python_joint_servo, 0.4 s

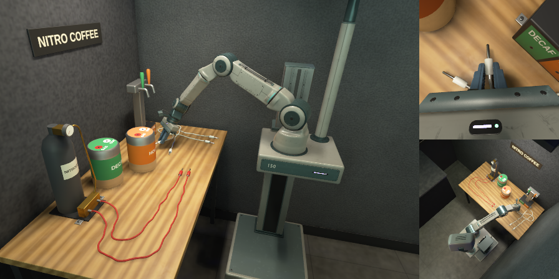R joints 107 59 1 82 51 28 -109, -43 -663 49, 28 -41 -87, -67 -73 13, 15. Torso joints 559. Base. Camera 1192 -129 738, -87 -18 -45, -23 97 4
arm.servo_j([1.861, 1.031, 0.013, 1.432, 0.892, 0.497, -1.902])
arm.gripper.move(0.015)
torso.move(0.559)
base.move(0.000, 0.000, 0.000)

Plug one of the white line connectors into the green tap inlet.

arm.servo_j([2.025, 0.992, 0.253, 1.608, 1.182, 0.094, -1.919])
arm.gripper.move(0.000)
